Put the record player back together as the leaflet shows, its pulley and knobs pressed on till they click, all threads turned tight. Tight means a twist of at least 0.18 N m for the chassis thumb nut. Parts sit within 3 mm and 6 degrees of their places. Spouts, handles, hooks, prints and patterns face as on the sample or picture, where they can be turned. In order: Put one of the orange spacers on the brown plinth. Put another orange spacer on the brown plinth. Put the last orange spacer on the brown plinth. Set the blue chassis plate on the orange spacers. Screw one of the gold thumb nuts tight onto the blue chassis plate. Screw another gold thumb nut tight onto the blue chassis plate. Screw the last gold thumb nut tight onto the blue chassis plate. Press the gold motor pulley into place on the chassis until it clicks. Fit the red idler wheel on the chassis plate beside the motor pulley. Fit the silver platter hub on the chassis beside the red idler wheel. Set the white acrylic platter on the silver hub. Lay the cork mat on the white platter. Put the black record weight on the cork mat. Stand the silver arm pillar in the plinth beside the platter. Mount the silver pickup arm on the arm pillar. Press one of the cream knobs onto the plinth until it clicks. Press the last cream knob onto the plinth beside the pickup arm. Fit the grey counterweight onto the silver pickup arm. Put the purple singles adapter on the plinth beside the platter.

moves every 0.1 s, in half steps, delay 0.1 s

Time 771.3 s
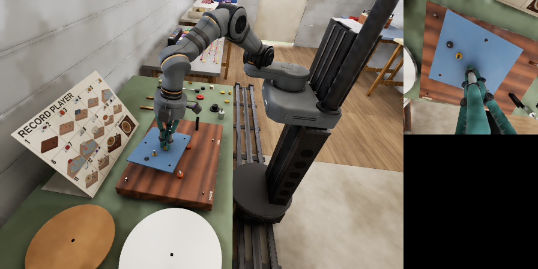C541 R476632384488599495420494560009e525540427

hold
hold
hold
hold
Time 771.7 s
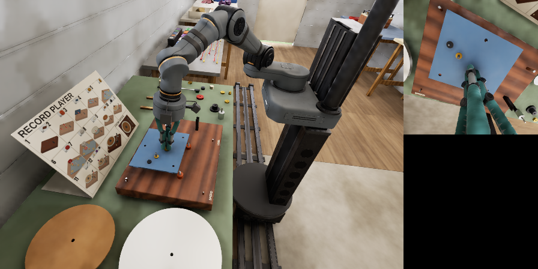C541 R476632384489599496417493555009e524540426

hold
R516500496
R528504496
R530504495
R520504497
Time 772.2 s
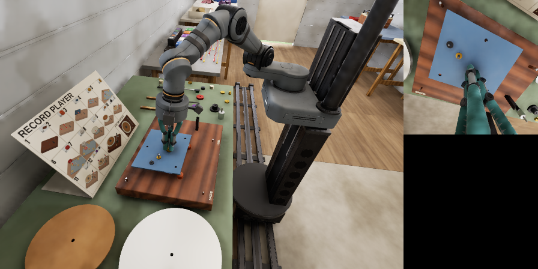C541 R480633383489599495417493555009e527539426

R510508498
R502510499
R502510499
R500510500
